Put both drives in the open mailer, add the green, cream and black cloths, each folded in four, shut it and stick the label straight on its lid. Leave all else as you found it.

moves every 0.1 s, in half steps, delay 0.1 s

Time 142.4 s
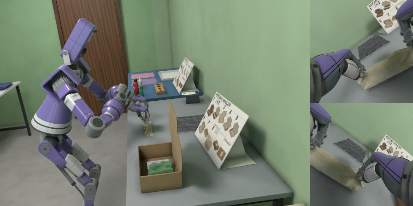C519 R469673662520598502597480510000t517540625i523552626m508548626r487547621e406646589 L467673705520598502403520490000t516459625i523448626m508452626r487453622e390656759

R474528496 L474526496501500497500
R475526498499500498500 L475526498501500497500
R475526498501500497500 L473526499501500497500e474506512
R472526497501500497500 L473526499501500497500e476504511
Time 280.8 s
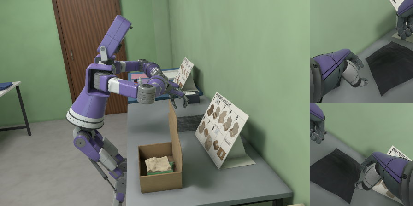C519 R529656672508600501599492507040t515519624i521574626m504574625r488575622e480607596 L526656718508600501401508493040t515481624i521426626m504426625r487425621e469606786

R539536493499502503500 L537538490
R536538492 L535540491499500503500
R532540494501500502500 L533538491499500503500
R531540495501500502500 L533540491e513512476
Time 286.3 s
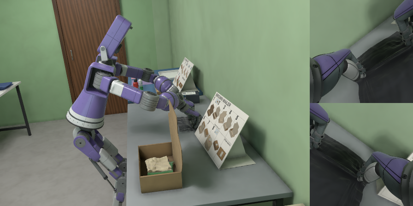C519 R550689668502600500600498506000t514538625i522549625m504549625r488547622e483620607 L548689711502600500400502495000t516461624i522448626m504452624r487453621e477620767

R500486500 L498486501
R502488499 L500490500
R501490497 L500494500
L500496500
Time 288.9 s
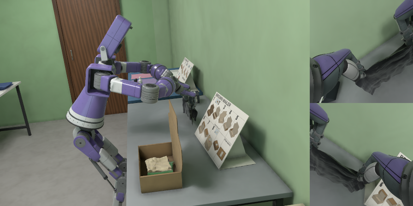C519 R548659676513599501599487508000t514538625i522549625m504549625r488547622e485609605 L545659720513599501401513492000t516461624i522448626m504452624r487453621e472607781

R488498527 L487498530500500500500
R491500519499500498500e507496515 L491500524
R496500511
hold
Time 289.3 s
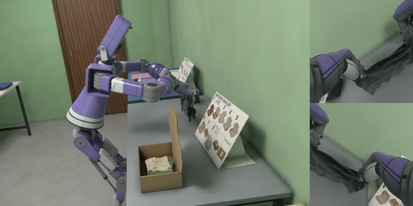C519 R546658682514599501599486508000t514538625i522549625m504549625r488547622e487609609 L542657726514599501401514492000t516461624i522448626m504452624r487453621e469606786

hold
L501502502
hold
hold
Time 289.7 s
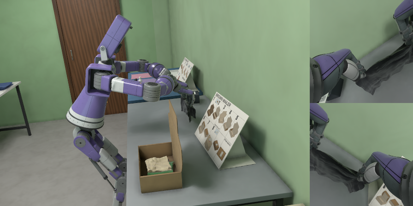C519 R546657683514599501599486508000t514538625i522549625m504549625r488547622e487608609 L542657726514599501401514492000t516461624i522448626m504452624r487453621e468606787

hold
hold
hold
hold
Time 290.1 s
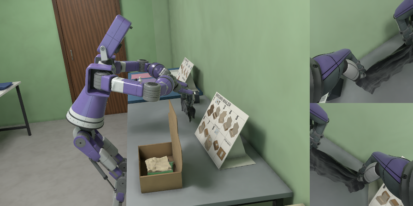C519 R546657683514599501599486508000t514538625i522549625m504549625r488547622e487608609 L542657726514599501401514492000t516461624i522448626m504452624r487453621e468606787

hold
hold
hold
hold
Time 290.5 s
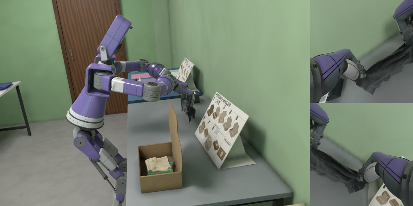C519 R546657683514599501599486508000t514538625i522549625m504549625r488547622e487608609 L542657726514599501401514492000t516461624i522448626m504452624r487453621e468606787

hold
hold
hold
R499508498 L500508500
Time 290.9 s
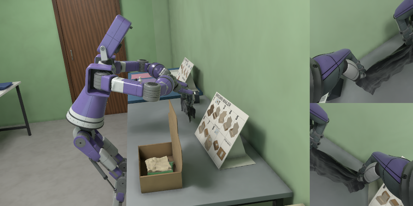C519 R546657683514599501599486508000t514538625i522549625m504549625r488547622e487608609 L542657726514599501401514492000t516461624i522448626m504452624r487453621e468606787

R499516498 L498516501
R498528496 L496526502
R497534497 L495534502
R492540497501500502500 L492540501
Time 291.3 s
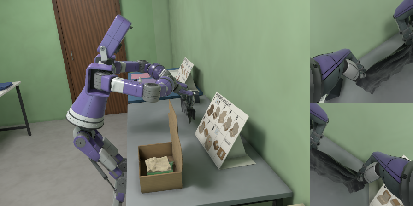C519 R545660683514599501599486508000t514538625i522549625m504549625r488547622e487610609 L542660726514599501401514492000t516461624i522448626m504452624r487453621e468607787

R488542497 L487542501501500502500
R480544496499500503500 L482542499
R476542495500500504500 L476542500500500504500e495514502
R472540495500500504500e496512495 L473540499e494512505
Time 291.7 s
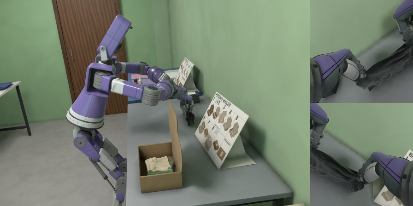C519 R543668683513599501599487508000t514538625i522549625m504549625r488547622e486614609 L539668726513599501401513492000t516461624i522448626m504452624r487453621e467612786

R470538496499500503500e493512494 L471536498500500504500
R469534494499500503500 L467536500
R467534495 L467534500
R464536494 L464534499
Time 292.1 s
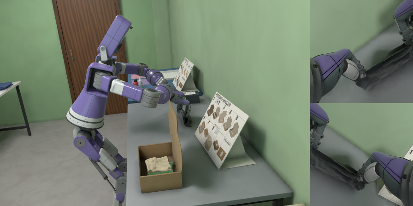C519 R537675682511599501599489508000t514539625i522549625m504549625r488547622e484617608 L533675726511599501401511492000t516461624i522448626m504452624r487453621e465614787

R463532495 L462532498
R462530493 L462530498
R462530493 L462530498
R460530494499500498500 L462528498501500497500
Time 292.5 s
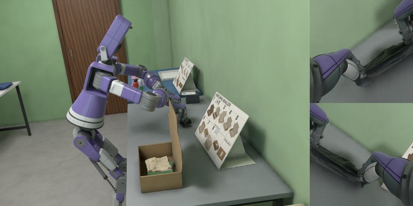C519 R530681682510599501599490508000t514539625i522549625m504549625r488547622e482621606 L526681725511599501401511492000t516461624i522448626m504452624r487453621e462618789

R460530494e490516493 L460528498
R460530494500500496500e490516493 L458528499500500496500e485516507
R460526494500500496500 L458528499500500496500
R460522494500500496500 L462522498500500496500
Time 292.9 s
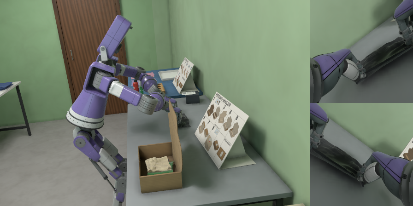C519 R522687681512599501599488508000t514539625i522549625m504549625r488547622e480625605 L518687724513599501401513492000t516461624i522448626m504452624r487453621e459622790

R464518494499500494500 L464518499502500495500
R472514497 L473512499502500495500
R480510496500502496500 L480510500500500496500
R489506496 L489506500
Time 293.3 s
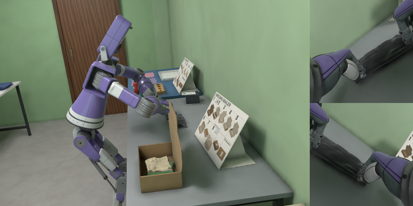C519 R515690680516599501598484508000t514538625i522549625m504549625r488547622e477629604 L511690724517599501402517492000t516461624i522448626m504452624r487453621e456625791

hold
R499502498
hold
Rt505533483m501492495 Lt503470485i497521490
R497502499499500498500t504523489i498490495m500498497r499506500 L498502501502500499500t501480491i498512495m500500499r500494501
R495502498t502502497i499507500m499511500r499517502 L496502502501500497500t499499498i499496499m500489501r500489501
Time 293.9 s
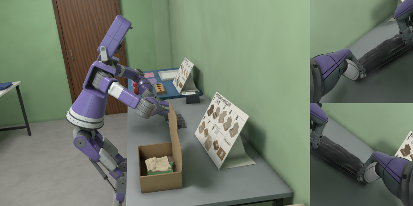C519 R514690680517598502598482508000t514539625i522549625m504549625r488547622e476630604 L510690724518598501402518492000t516461624i522448626m504452624r487453621e456626791

R494502496500498496500t501487500i500517501m499519501r499519501 L494502501500500496500t499514500i499486500m500480502r500481501
R492502497t501483500i500519499m500516500r500517500 L492500501500500496500t499517501i500483499m500482501r500486500
R491500500501500497500m500512500r501510499 L492500497t499517501i500485499m500487500r501493499
R492498501t500493500i500507500r501505499 L492500497t499507501i500493500m500495500r500493499
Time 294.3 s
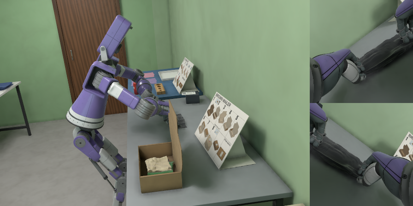C519 R513690680520598502598480508023t515528624i521566625m504566625r487567623e475630603 L509690724521598502402521492024t515472624i521434626m504433625r487435622e454627791

R493498499 L493498499i500499500r500495500
R493498499 L491496500t500499500
R491498500i500499500 L491496500
R489496500m500499500 L488496499m500501500
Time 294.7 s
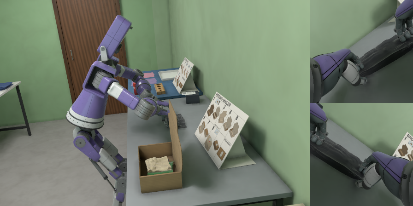C519 R511690680521598502598479508031t515524624i521570626m504570625r487570622e475631603 L507690724521598502402521492031t515476624i521431625m504430626r487430622e454627792

R488494499 L488496499
R488494499e502494499 L488496499
hold
hold
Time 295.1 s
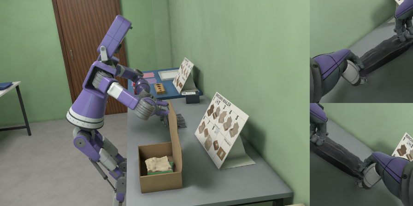C519 R509689680521598502598479508030t515524624i521569626m504569625r487570622e475630603 L505689723521598502402521492030t515475624i521431625m504431626r487430622e453627792

hold
hold
R500496500 L500494500
R500490500498498501500 L500490500
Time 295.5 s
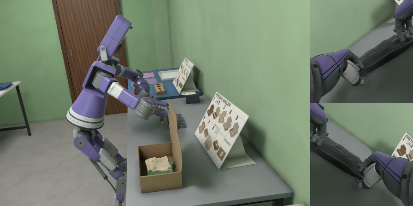C519 R509689680520598502598479508030t515524624i521569626m504569625r487570622e475630603 L505689723520598502402521492030t515475624i521431625m504431626r487430622e453627792

R501482497499496503500 L501482502501502502500e504484505
R501478497 L501478502500504504500e505480506
R502472499500496504500 L503472501500504504500e505476511
R500470500500496504500 L503470501500504504500
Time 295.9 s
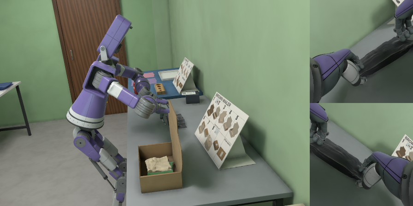C519 R509685679519598502598481510030t515524624i521569626m504569625r487570622e476628601 L505685724519598501402519494030t515475624i521431625m504431626r487430622e454624793

R502470499500496504500 L503468503499504503500
R499476498499496503500 L501476502499504503500
R500480500499498503500 L501480502
R500486500499498503500 L502486499501502502500
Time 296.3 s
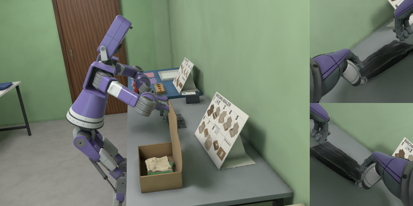C519 R509680679516599502598483513030t515524624i521569626m504569625r487570622e477625600 L505680724517599500401517496030t515475624i521431625m504431626r487430622e454620795

hold
L500498500
hold
hold
R500498500500496500500t500497500i500503500m500504500r500503500 L503498503501504502500t500503500i500497500m500497500r500497500
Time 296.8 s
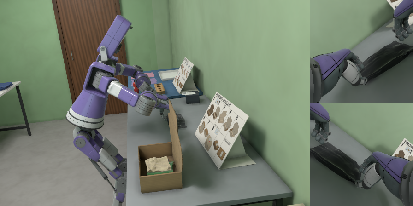C519 R509678679515599502598484513030t515524624i521569626m504569625r487570622e477624600 L506678724516599501401516497030t515475624i521431625m504431626r487430622e454619795

R502496499501492502500t500492500i500509500m500509500r500509500 L507496506501508502500t500509500i500492500m500491500r500491500
R503494497499486503500t500492500 L510494508501514502500i500491500
R503492497499482503500 L511494510500518504500i500494500
R501490497497476503500e497472479 L514492511500524504500t500503500
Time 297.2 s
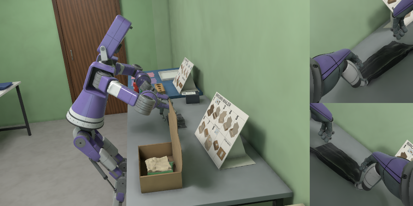C519 R509677679514599503597486521045t515517624i521577626m504577625r487578622e476622598 L507677725515599500401515504045t515483624i521423626m504423626r487422622e453617797

R504490498497474503500e497468479 L517490512502526504500
R504490498498472505500 L518490510502528505500
R504492498498472505500 L519490507502528505500
R504492498498472505500 L519492507500528504500
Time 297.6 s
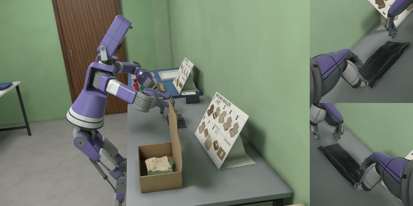C519 R509675679511599503592489538048t515516624i521578626m504578625r487579622e476616594 L510675727511599499403511523048t515485624i521422626m504422626r487421622e450612800

R502492499498474505500 L519492507500528504500
R503492501500472504500 L518492505501528506500
R504494500498472505500 L517494503502526505500e509472500
R504494498497472503500 L517494503502528504500e512474497
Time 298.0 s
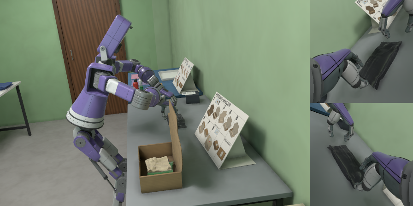C519 R510674679506600503581493558048t515516624i521578626m504578625r487579622e474610590 L514674728506600498410507544048t515485624i521422626m504422626r487421622e451606802

R502496499497472503500 L519496503502528504500e514474496
R502498499498474505500 L516498502500528504500
R504498500498474505500 L518498501502528504500
R503498503499472503500e508474503 L517500499502528504500
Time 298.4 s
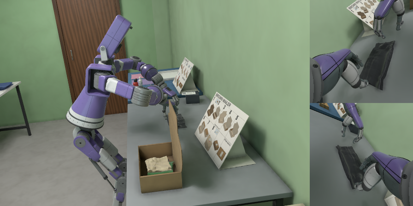C519 R510673678503600502569497573048t515516624i521578626m504578625r487579622e475606589 L517673729503600498421504561048t515485624i521422626m504422626r487421622e453601801

R502500505498472501500 L518500496501528502500
R501500508498472501500 L519500494501528502500
R500500511498472501500 L520500491503528501500
R502500514500472500500 L520500486503528501500
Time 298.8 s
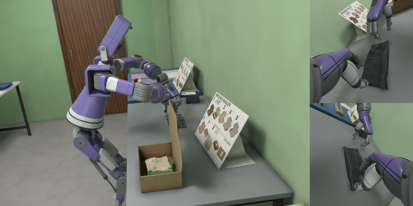C519 R511673680502600501553498585048t515516624i521578626m504578625r487579622e477601590 L521673728502600498434502575048t515485624i521422626m504422626r487421622e458598797

R501500517500472500500 L519500485502528499500
R501500517498472501500 L519500483500528500500
R500500520498472501500e521476528 L519500478501528502500e528508474
R501500522498472501500 L518500477501528502500e529508472
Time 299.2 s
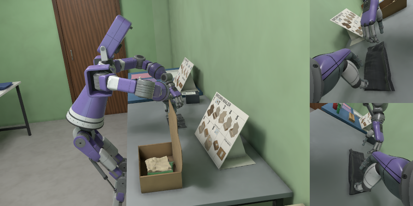C519 R511673684501600501534499594048t515516624i521578626m504578625r487579622e481597595 L525673724501600499450501587048t515485624i521422626m504422626r487421622e463600793

R502500523498472501500 L517500475502528499500
R500500524498472501500 L513500475502530499500
R499502527498472501500 L511502471501528502500
R500506533500472500500 L511506462500528500500
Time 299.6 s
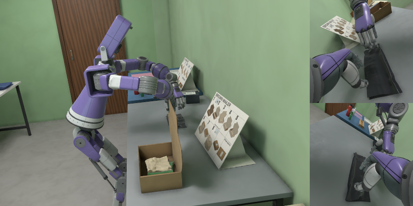C519 R511673688501600500518500598048t515516624i521578626m504578625r487579622e484596599 L528673719500600500467501594048t515485624i521422626m504422626r487421622e468602788

R500514539501470502500 L511514451500528500500
R500524544503472501500 L508524446499528498500
R498534545502474499500 L508534444497526499500
R498544538502482499500 L505546454500518500500
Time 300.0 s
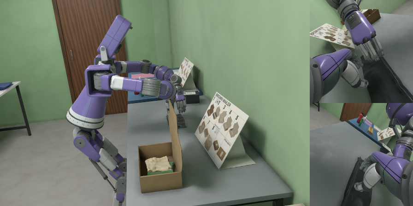C519 R511677696500600501498499600048t515516624i521578626m504578625r487579622e487601607 L530677709500600499486501599048t515485624i521422626m504422626r487421622e474607779

R498554529e508534538 L504554465500508500500e516528458
R499558518 L502558479
R501552506 L501552493
R500544500 L497544499
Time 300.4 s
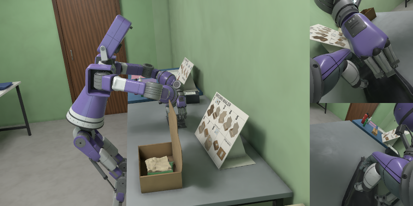C519 R510689701499600501492499600048t515516624i521578626m504578625r487579622e489611615 L531689703500600499492501600048t515485624i521422626m504422626r487421622e477615770

R502530499 L500528500
R500516500 L500514500
Lm500499500
hold
